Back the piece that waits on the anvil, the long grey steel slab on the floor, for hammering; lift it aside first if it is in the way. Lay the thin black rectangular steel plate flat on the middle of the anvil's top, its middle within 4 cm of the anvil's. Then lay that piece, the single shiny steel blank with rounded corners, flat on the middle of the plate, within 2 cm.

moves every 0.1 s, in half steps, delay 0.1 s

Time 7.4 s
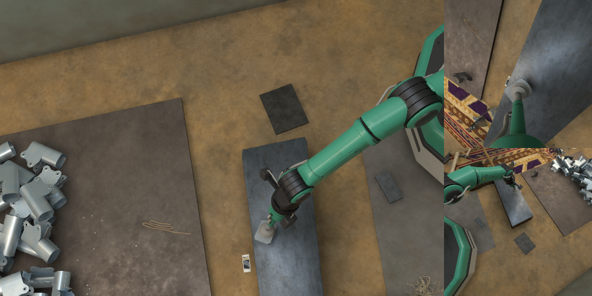C565 R479874351464592482575540552000e568779394

R508476529487504522500
R510480537488506526500
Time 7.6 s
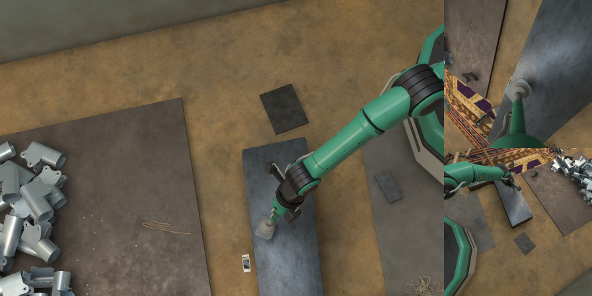C565 R480872354457588479573547549000e569770396

R512482545491506523500
R519488557498508507500
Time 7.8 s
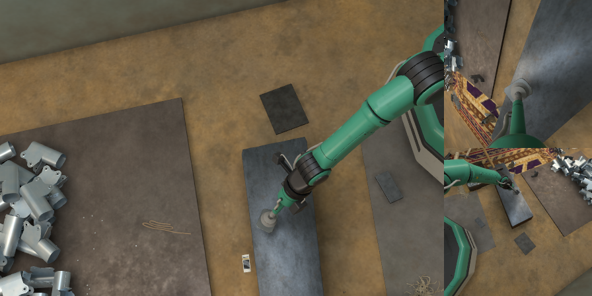C565 R481870358450583477570555546000e571763399

R522492571505510488500
R526500568510510475500
